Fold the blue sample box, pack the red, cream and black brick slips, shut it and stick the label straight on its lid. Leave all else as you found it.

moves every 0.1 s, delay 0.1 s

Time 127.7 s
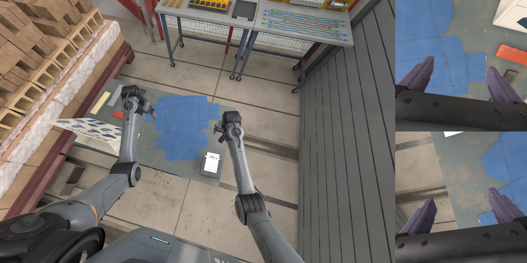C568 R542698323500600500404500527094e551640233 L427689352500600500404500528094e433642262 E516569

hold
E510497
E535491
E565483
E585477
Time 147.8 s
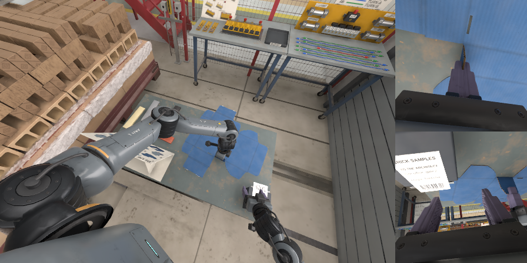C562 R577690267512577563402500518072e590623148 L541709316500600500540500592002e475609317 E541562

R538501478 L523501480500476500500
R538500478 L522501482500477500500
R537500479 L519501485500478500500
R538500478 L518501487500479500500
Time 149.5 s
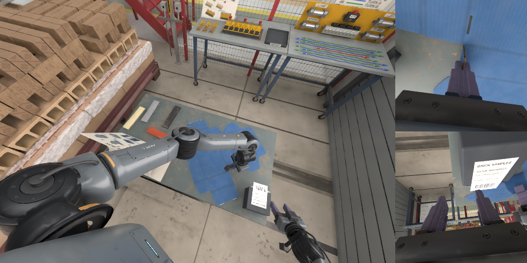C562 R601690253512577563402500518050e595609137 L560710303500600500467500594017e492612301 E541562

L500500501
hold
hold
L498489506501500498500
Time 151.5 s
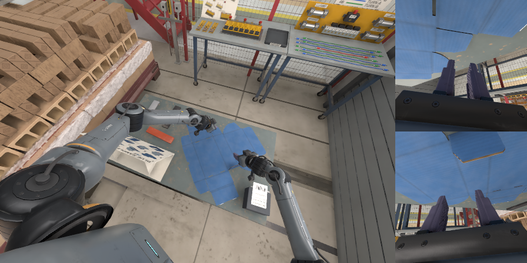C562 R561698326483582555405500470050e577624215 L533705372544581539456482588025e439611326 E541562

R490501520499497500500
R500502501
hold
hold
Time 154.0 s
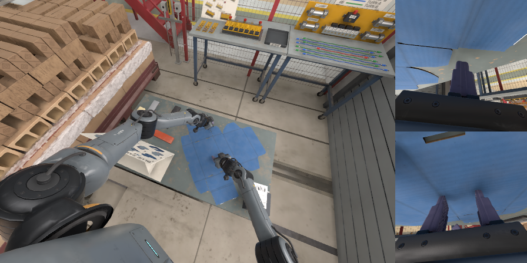C562 R535720324481581555406500467050e561633217 L531717384544581539456482588000e450616322 E541562

hold
hold
L499500498
hold
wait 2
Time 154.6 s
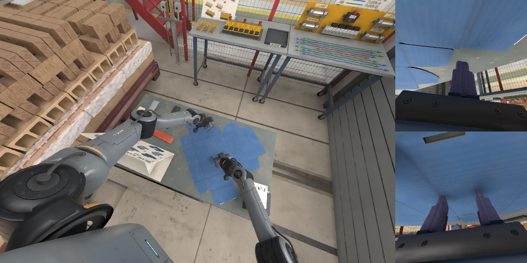C562 R535720324481581555406500467050e561633217 L531717384544581539456482588000e450616322 E541562

L499507498500499501500
L500512496
L501509492500500500500
L501503491
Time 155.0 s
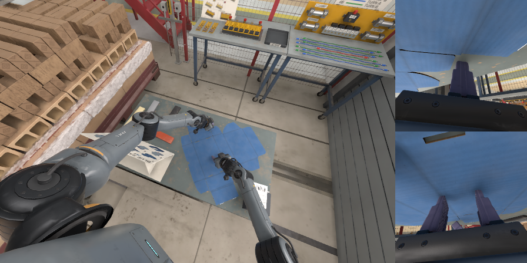C562 R535720324481581555406500467050e561633217 L531720383544581539455481588000e452618320 E541562

L501502492e498498502
L501500494
L501494494
L501488494
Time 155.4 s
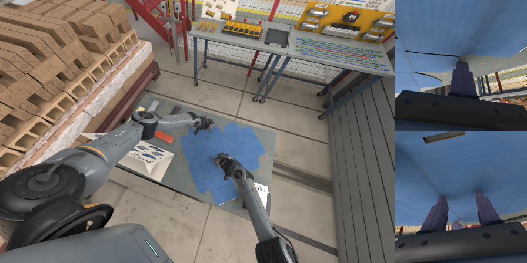C562 R535720324481581555406500467050e561633216 L531719382543581540455481587000e450616321 E541562

L502485492
L502485491
L503485488
L505485485
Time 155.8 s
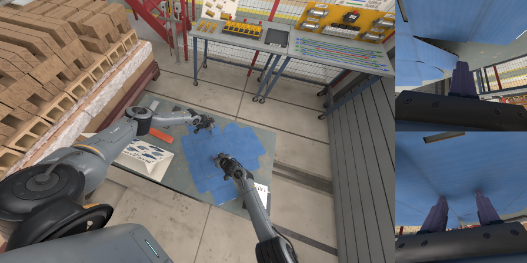C562 R535720324481581555406500467050e561633216 L532711380543581540455481587000e444613324 E541562

L506487480
L508490475
L511495467
L513501461e499502499
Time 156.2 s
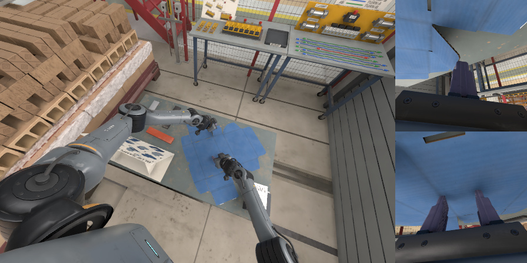C561 R535720324481581555406500467050e562633216 L535704372543580541454480587000e440611326 E541562

L514509459
L511511467
L508512474
L507517477
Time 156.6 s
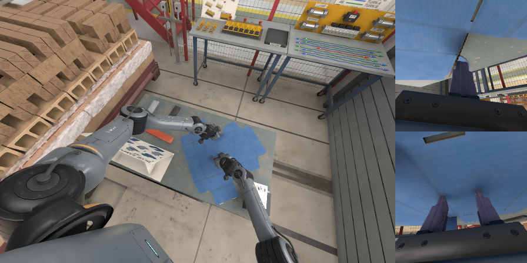C562 R535719324481581555406500467050e561633216 L540708358544581540455481588000e442614324 E541562

L506522481
L503523486
L501518492
L500511496
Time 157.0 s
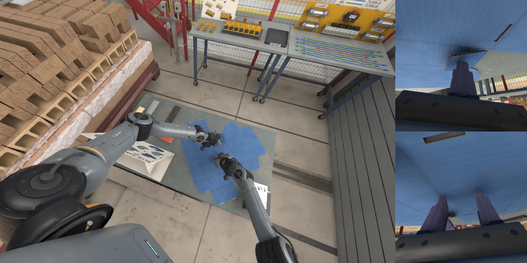C562 R535719324481581555406500467050e561633217 L542717352544581539455481588000e446619320 E541562

hold
hold
L487488488500508504500e485487511
L474476479501517508500e470476519
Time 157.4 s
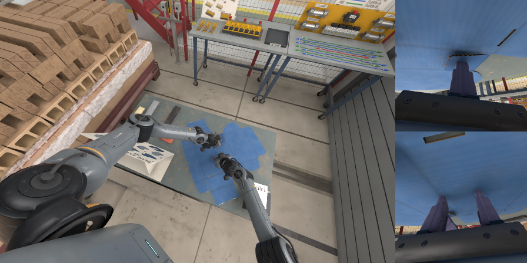C562 R535719324481581555406500467050e561633216 L542717351544581539457481588000e446620319 E541562

L463480480501525512500e468473519
L458491483501531515500e474474516
L455497484501534516500e478474513
L454498485501534516500e483476511
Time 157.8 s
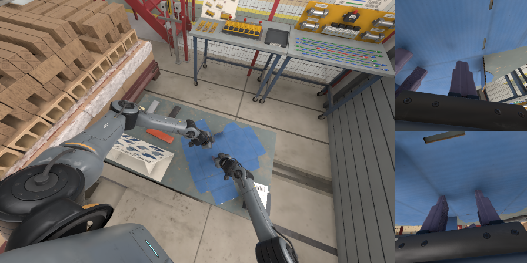C562 R535720324481581555406500467050e561633216 L523710342539590521507474596000e431606328 E541562

L454499484501534517500
L453500482501535517500
L451504476501535517500
L449510470502535517500
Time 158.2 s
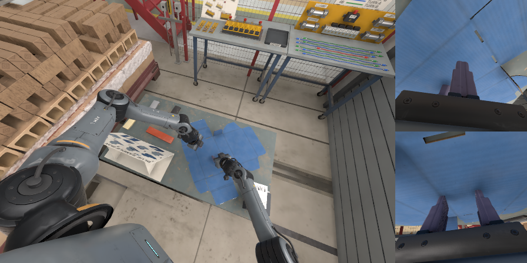C562 R535719324481581555406500467050e561633216 L503710334523597507560481578000e426598331 E541562

L449513466502535517500e499494502
L452515466501533516500e503497501
L464519474501525513500e508503500
L477522482500517509500e511510498
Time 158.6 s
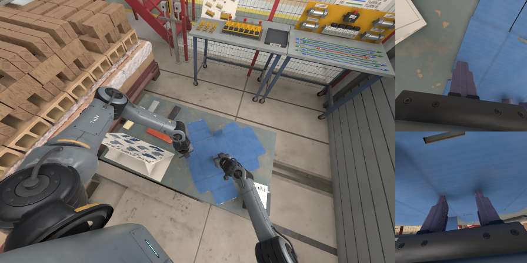C562 R535720324481581555406500467050e561633217 L483717320502600503591496541000e427598332 E541562

L490518492500509504500
L498511498
L506505502
L511503503
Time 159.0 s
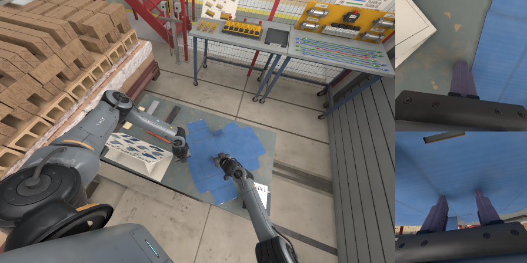C562 R535720324481581555406500467050e562633217 L481722318498600503594501533000e429601331 E541562

L512502504
L513501504
L506494501
L507486501
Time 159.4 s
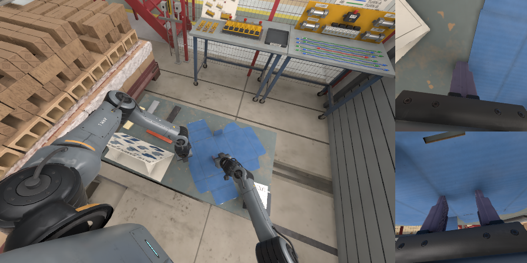C562 R535719324481581555406500467050e562632217 L483721319498600503594501533000e431601331 E541562

L509481502
L511479503
L514479504
L514483503
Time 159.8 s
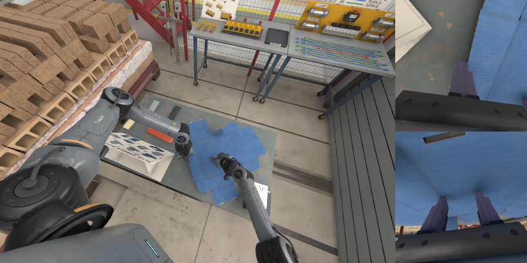C562 R536719324481581555406500467050e562632217 L485713320497600503594501533000e431597332 E541562

L499505497
L483525492e492508496
L483522492e493507496
hold
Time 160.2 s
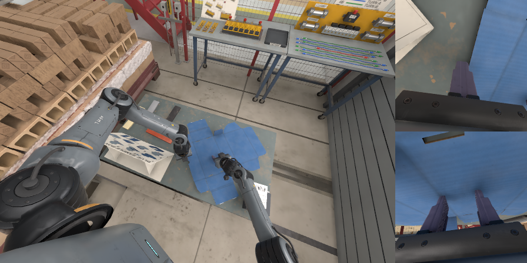C562 R536720324481581555406500467050e561633217 L481719318499600503594500534000e428599331 E541562

L498501499500500500500
hold
L499501501
L497505513
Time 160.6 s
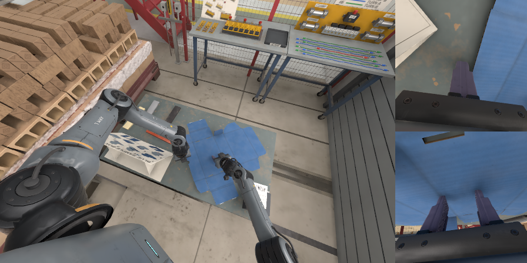C562 R536720324481581555406500467050e561633217 L481720318499600503594500534000e428599331 E541562

L497507524500501500500
L504495520
L512481510
L514477505
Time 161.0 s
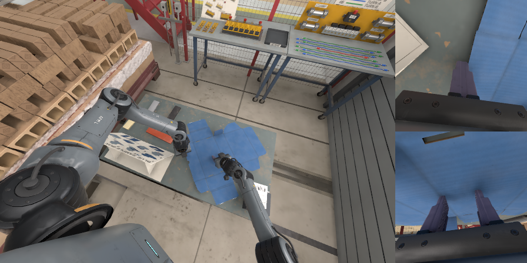C562 R536720324481581555406500467050e561633217 L482717326498600503595501533000e429597332 E541562

L517479505
L522481506
L527484507
L534490509
